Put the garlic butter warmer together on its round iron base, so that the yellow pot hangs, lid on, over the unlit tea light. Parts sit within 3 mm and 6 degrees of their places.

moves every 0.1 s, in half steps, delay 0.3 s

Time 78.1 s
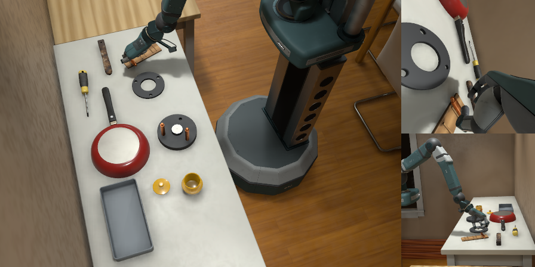C560 R440814512474589537418500443010t518529607i518565607m506544574e511684514

R502520498t500499500
R500510498
hold
R500500500
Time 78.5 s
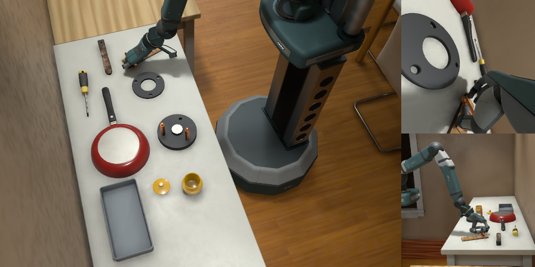C560 R440821512474589537418500443009t517530606i518564607m506543574e508690514

hold
Rt500505500i500496500
hold
Ri500495500
Ri500495500
Rt500499500
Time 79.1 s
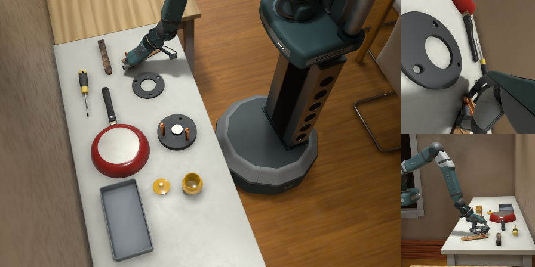C560 R440822511474589537418500442009t517530606i518564607m506543574e507691514

Rt501500498i501497498m500500499
Rt501508495i502492495m500500497
Rt502516491i503486491
R500496500t502517491i503486491m500500497
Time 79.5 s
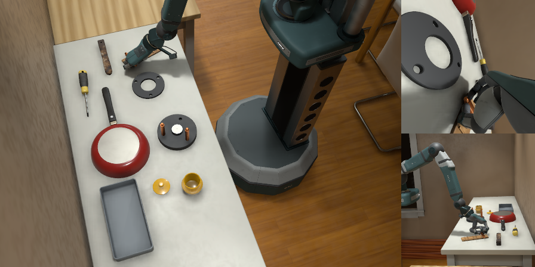C560 R440822511474589537418500442003t517533607i518559608m506543574e507691514

R502476496498502500500t502518491i503483490m500500497
R507456489494504501500t502516492i503484491m500500497
R525452468482514504500t501511495i502488494m500500497
R541460448465522507500t501508496i502491495m500500497
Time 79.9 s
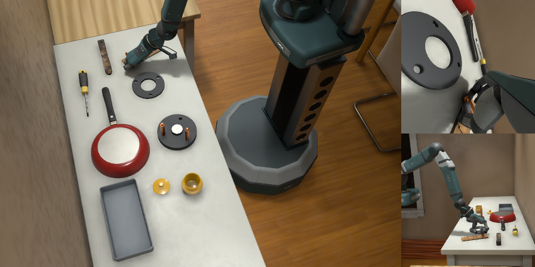C560 R440822511474589537418500442001t518535605i519558607m506544571e507691514

R551468432455528508500t501510495i502490494m500500497
R555472427451528507500t501512494i503488493m500500497
R555474425447528505500t501514493i503486491m500500497
R558474423445526503500t502515492i502484490
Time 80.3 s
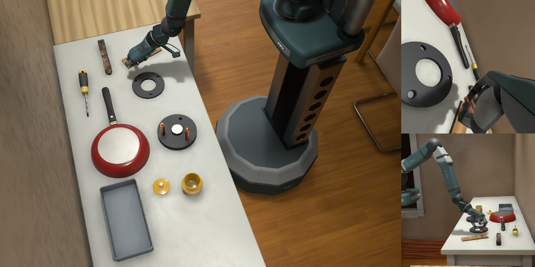C560 R445813505474593527413490451001t518535606i518558608m506544568e512683512

R558474423446524501500t503516491i499484488m500501498
R558476423444522501500i502483488
R556478423444518499500
R555478425444516497500
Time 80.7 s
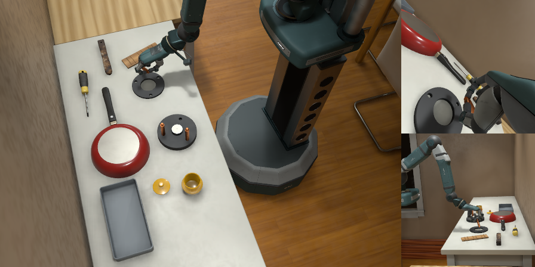C560 R456808488473596496407473477000t517535605i520558608m506544564e516679505

R556478423442514493500
R556480423441512490500
R555480425441510488500
R555482427443508487500
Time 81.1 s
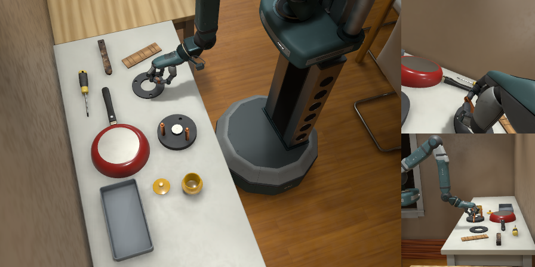C560 R468802471471588462405469503001t518535606i519558608m506545563e519678497

R551490429447504487500
R544502436453502487500
R528522458469502489500
R514538481484500495500
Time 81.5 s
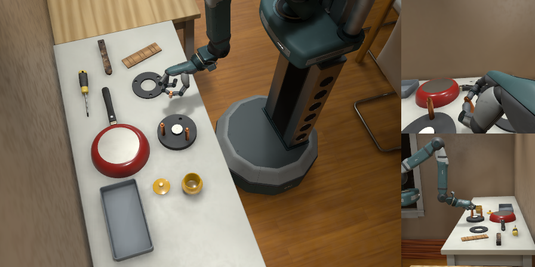C560 R480797454472567431404482521001t518535606i519558608m506545563e521681487

R505530494
hold
hold
hold
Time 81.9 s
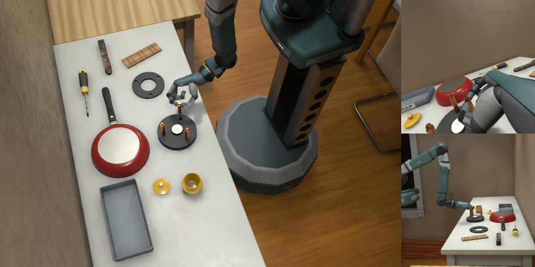C560 R486800445475551418403495525001t518535606i519558608m506545563e520690478

R500502500496502500500
R500504500492502499500
R500504498490504499500
R500504500490504497500
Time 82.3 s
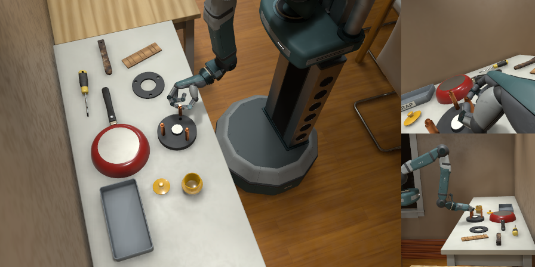C560 R486802445476550417403495525001t518535606i519558608m506545563e519692478

R500504500490502497500
R500506500492502499500
R500510500
R498512500498500500500
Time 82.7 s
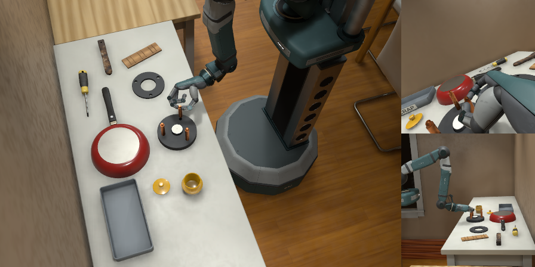C560 R486803444474545415404497528001t518535606i519558608m506545563e518695477

R500514500
R502516502
R502516502
hold
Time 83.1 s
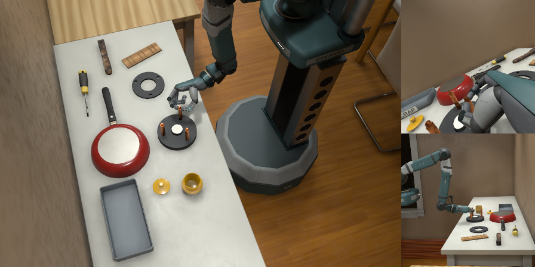C560 R486804444473542413404499529001t519535605i519558608m506545563e517698476

Rt499515493i503483488
Rt499516491i503483489
hold
R502506500
